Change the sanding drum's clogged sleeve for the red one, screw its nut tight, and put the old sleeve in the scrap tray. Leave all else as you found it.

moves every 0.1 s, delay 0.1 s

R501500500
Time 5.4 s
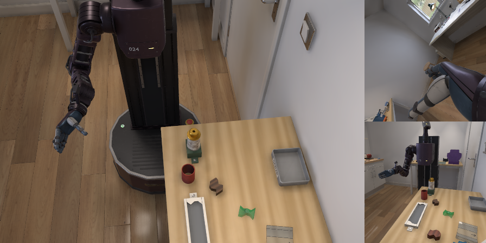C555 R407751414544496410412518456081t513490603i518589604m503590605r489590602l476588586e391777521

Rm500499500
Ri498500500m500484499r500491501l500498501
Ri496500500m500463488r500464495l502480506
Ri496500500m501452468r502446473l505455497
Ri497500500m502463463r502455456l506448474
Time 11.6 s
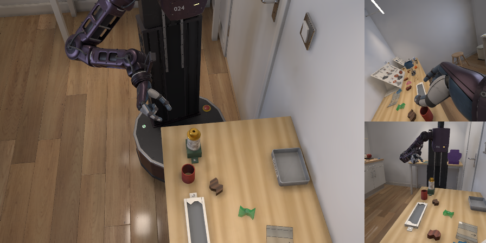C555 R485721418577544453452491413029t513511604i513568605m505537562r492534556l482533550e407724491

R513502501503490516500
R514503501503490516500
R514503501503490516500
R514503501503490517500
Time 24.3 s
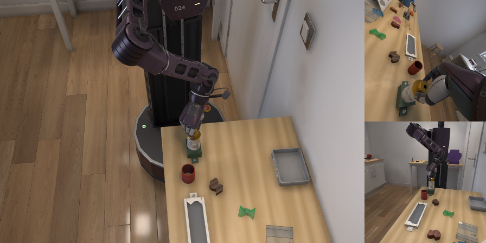C555 R508752422501600500437500423016t513521604i513562605m506536561r492533555l482533549e473664436

R500499500500515501500t501510497i501488498m500500499r500501499l500500499
Rt502520493i503478494m500500497r500500497l501500498
R500499501t503526490i504474491
R500499501i503476491m500500497r500500498l501500498
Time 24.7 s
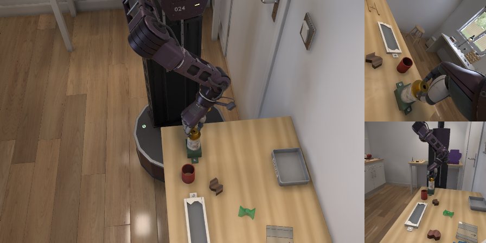C555 R507752422500600500421500439012t513523604i514558605m506536560r492534553l482533549e477663437

Rt503526490i502475491m500500497r500500498l500500498
Rr500500498
Rm500500497r500500498l500500498
R501499500500496500500t508525491i495478491r500500498
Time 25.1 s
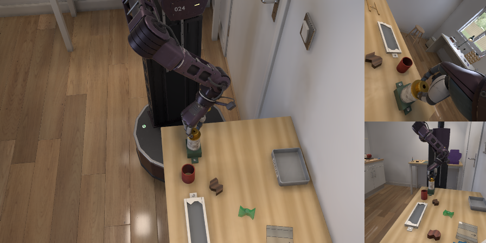C555 R507752422500600500421500439009t508524603i523555605m506536557r492534551l482533546e477663437

R501499499500477500500t511523491m500500498r500500498l500501498
R501499500500456500500t513522492i493480492m500500498r500501498
R500499501500444500500t514523492i497481493m500501498l500501498
R500500502501443500500t512523492i500482494e457497496
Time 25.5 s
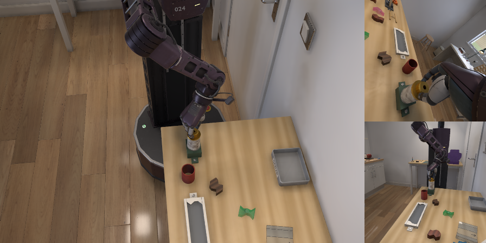C555 R507752422500600500443500418011t510522604i516556605m506536554r492534549l482534545e473661437

R501500502501442500500t507522492i502484494r499501499l500501499e440513497
R502500501500443499500t501518494i502485495e429520501
R502499501500442499500t498515495i502486496e431523508
R502499501500442499500t497518494i503482495r500501499e441518512
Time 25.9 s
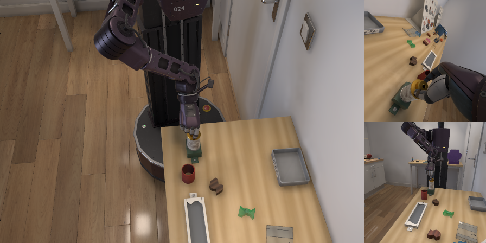C555 R507752422499600501530501405012t519524604i512558605m506537553r491535548l482535543e445666437

R502500501500441500500t498519493i503481494e456509512
R502500501499446499500t499515495i502485496e480497507
R502499500499465498500t501505499i501495499e493494503
R502499501500489499500t501499500i500501500r500499501
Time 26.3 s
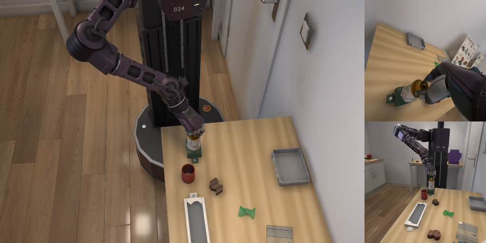C555 R507752422499600500588501453012t517523604i512558605m506537553r492536547l482535543e434667440

R503500502500519500500t501497500i500504500
R502500502500543501500
R499499500499557500500i500502500
R500499500499559500500i500499500e524523493
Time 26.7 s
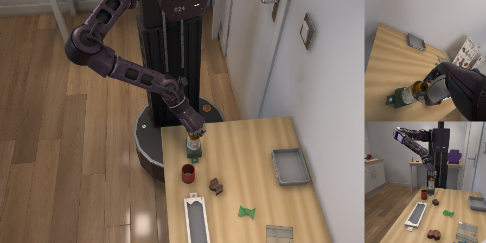C555 R507752422499600501575501434017t518520604i512561605m506537553r492535548l482535543e431675441

R502500501499558500500e539510488
R503500502500558500500t497498500i500499500m500499504r500500503l500499501e560483484
R502500502500559501500t496497500m500500505r500499503l500498504
R500498499499559502500t495503500i501501500m500499509r500499507l501498507
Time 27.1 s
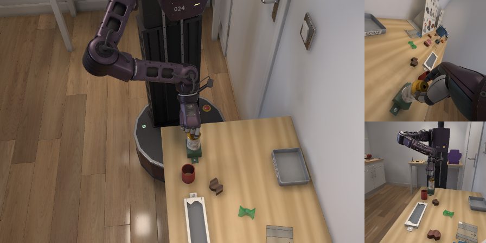C555 R507752422501600502503502400017t518519604i512561605m506537554r492535548l482535543e445679437

R499498499499559502500e572463503
R499498500499555501500e555477507
R500497501499536501500t499500500i500499500l500500501
R500498500499512501500t500506499i501491499m500500499r500500499l500500499e514495503
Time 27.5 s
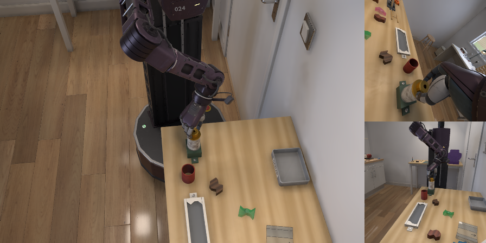C555 R507752422501600500425501434015t513521604i513562605m506536562r492534555l482533550e475664437

R499499500500480501500t501514496i502484496m500500497r500500497l500500498
R500499500500456500500t502521493i503479493
R500499501500444500500i502482494m500500497l501500498
R500499502500442500500t501522493i502482494m500500497r500500498l501501498e459497497
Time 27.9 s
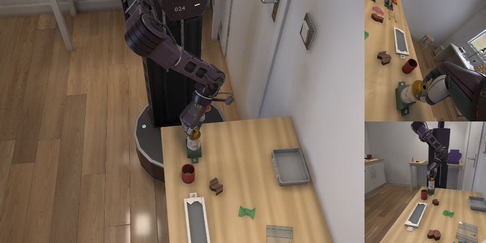C555 R507752422500600500452500413012t513522604i514557604m506536560r492534553l482533548e470660436

R500499502500442500500r500500498e440512497
R500499501500442499500t501521493m500500497r500500498l500500498e427521501
R500499501500442499500i503481494r500500498l500500498e428525508
R500499500499443500500e441520512
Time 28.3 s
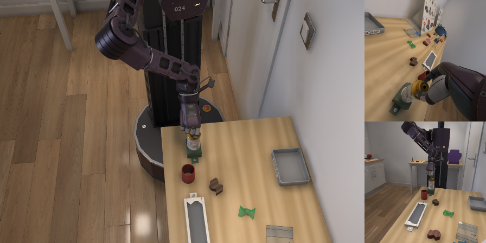C555 R507752422500600501531501405011t514523604i513558604m506536556r492534551l483533546e445666437

R500499500500442500500t500521493m500500498r500500498l500500498e458511512
R500500500500445499500t500516495i502485496e480495507
R501499499500464498500t500505499i501495499m500500499r500501500l501500500e493492503
R502499499500489499500t500499500i500501500m500500501r500500501l500500501
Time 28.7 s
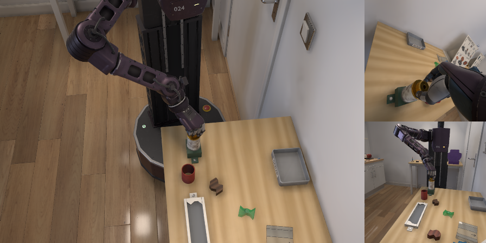C555 R507752422499600501585501448011t514523604i513558605m506536555r492534549l482533544e435667439

R502500500500517500500t499497500i500503500
R501500501500538500500t499498500
R500499500500549500500i500501500
R501499500499552500500i500499500e514526496
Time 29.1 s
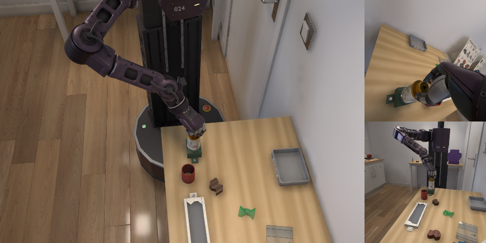C555 R507752422499600501578501437016t514519604i513560605m506536555r492534550l482533545e431674441

R502499501499552500500e528515491
R502500501499552500500e543499487
R502501502500552500500t500498500m500500502r500500502l500500501e560477485
R501500501500552501500i500501500m500500503
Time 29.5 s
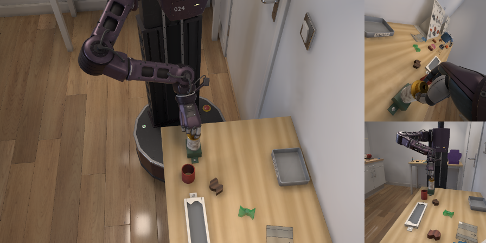C555 R507752422501600501507501400016t514519604i513560605m506536555r492534550l482533545e448677436

R500499500500552502500l500500501
R499499500499552502500t499505500i500501500m500500505r500500504l500500504e566465503
R499498501499552501500t499506499i500496500e554476507
R500498501500550501500t500513497i501489498m500500501r500501501l501500501e541487508
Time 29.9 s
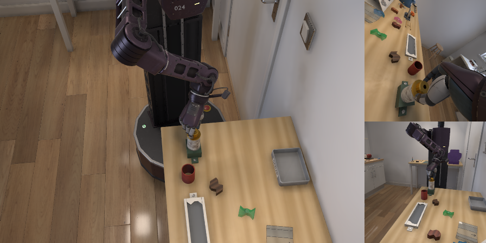C555 R507752422500600500446501416018t514518604i513561605m506536559r492534552l482533547e468666435

R501498500500534501500t502519494i503481495m500500497r500500498l501500498
R501498500500512500500t503521493i503480493m500500497
R500498500500484500500t504521493i503479493m500500497r500500498l500500498
R500498500500462500500m500500497r500500498l500500498e491486500
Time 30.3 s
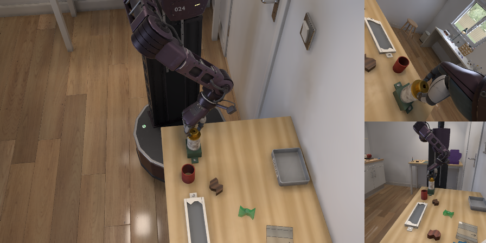C555 R507752422500600500415500448012t511522604i513558605m506536558r492533552l483533547e478663437

R500498501500451500500r500500498
R501499501500448500500t502522493i503481494m500500497r499500498l500501498
R501499501500449500500e459501495
R501499501500449500500m500500498r500500498l500501498e440515494
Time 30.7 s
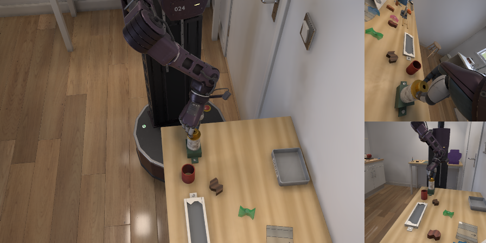C555 R507752422500600500458500409012t514522604i513557604m506536556r492534550l482533545e473658437

R501499501500449499500e429524498
R501499501500449499500e431526505
R501499500500449499500t501520493m500501499r500501499l500501499e437525511
R501499501500448500500e449517513
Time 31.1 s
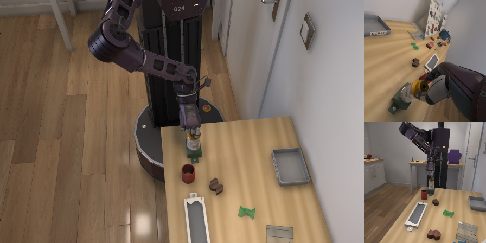C555 R507752422500600501529501404012t514523604i513558605m506536554r492534549l482534543e447666436

R501499501500447500500e463510512
R502499501500450500500t500517495i502484495
R502499500499466499500t500506499i501494499e495491502
Rt500499500i500501500
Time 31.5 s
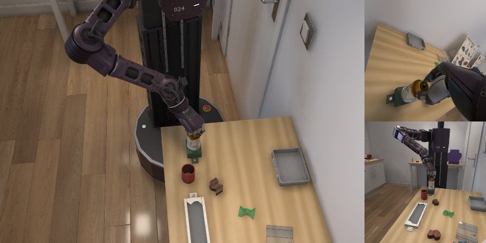C555 R507752422499600501585501447012t514522604i513558605m506537553r492534548l482535543e433669440

R501499501500497499500t499498500i500504500
R501499501t499498499i500504500
hold
Ri500499500
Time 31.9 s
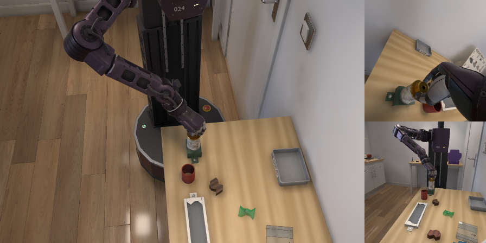C555 R507752422500600500591500459017t514519604i513560605m506537553r492534548l482535543e432669440

hold
R501500502500510501500
R501501502500531501500
R500500502500550500500e497538503
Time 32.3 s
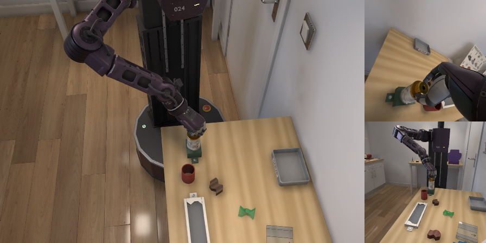C555 R507752422499600500586501450018t514518604i513559605m506537553r492534548l482535543e432670440

R500498500499558499500
R502498500499558500500e530519491
R503500502500559500500e549497484
R503501503500557501500t500499500i500501500m500499504r500499504l500500502e573463481
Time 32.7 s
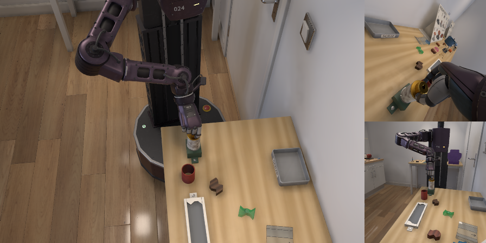C555 R507752422501600501524501403018t514518604i513560605m506537553r492534548l482535543e436683440

R501500501499557502500m500499505
R498498499499559502500l500500502e579452498
R498498500499559501500i500499500e566467506
R499497500500559501500t499504501i500496501m499500505r500500504l501498505e553481509
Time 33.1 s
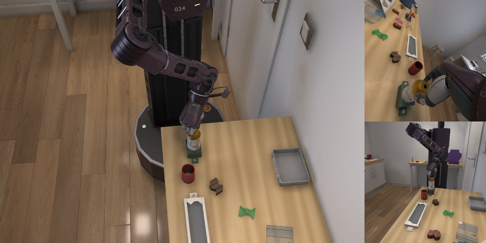C555 R507752422501600500438500422019t514517604i513561605m506536558r492533552l482535545e471665436

R500498500500559501500t499503501e541492509
R501498501500549501500t499504500i500501500e528497507
R502499501500526500500t500501500i500496499
R501500501500498500500t500509498i501488497m500501499r500501499
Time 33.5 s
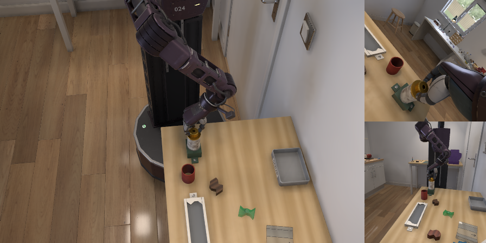C555 R507752422500600500403500475015t512521604i513560605m505536562r492533555l482533550e483663438

R500499501500469500500t502516495i503480494m500500497r500500498l500500498e497488501
R500499501500450500500t502518494i503479493r500500497
R500499501501442500500t501518495m500500497e473492495
R501499501500441500500t501520494i503479493m500500497r500500498l500500498e464497493
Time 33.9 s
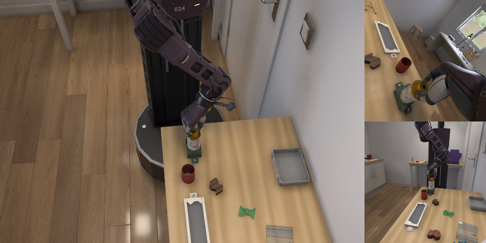C555 R507752422500600500433500425012t514522604i512557605m505536559r492534553l482533548e478659438

R501499501500442500500t500521493i504478492r500500498e455505493
R501499502500443500500m500500497r500500498l501500498e441513494
R501499502500443499500r500500498l501501498e430523498
R501499501500442499500e427526505
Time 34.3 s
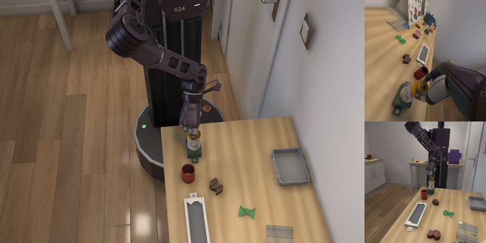C555 R507752422499600501508501400012t513522604i513557605m505536556r492533551l483533546e455663435

R501499501500441499500t501520493m500500498r500500498l500500498e433523511
R501499501500442499500e447515513
R501500501500443500500e468504510
R501499501499452499500t501513496i502486496l500501500e487493505
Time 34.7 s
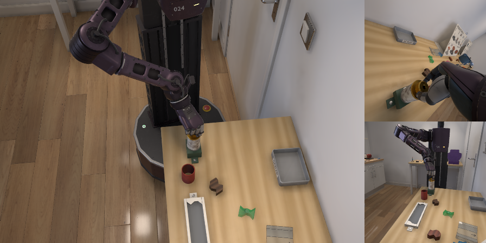C555 R507752422499600501578502438012t513522604i513557605m505536554r492533549l482533544e434669439

R501498500499473499500t500502500i500498500m500500501r500500501l500500501e496494502
R502499501500499499500t500498500i500502500
R502500502500528500500t499497500i500504500
R501500501500548500500
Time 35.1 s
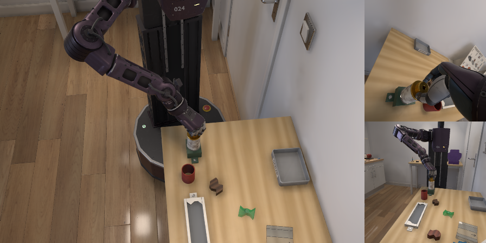C555 R507752422499600501583501445016t512519604i513559605m505536555r492533550l482533545e431673441

R500499499499558500500e510533498
R501499500499559500500e531516490
R502499501500559500500t501498500m500500502r500500501l500500501e547498485
R503500502500558501500m500500504r500500502l500500502e568469482
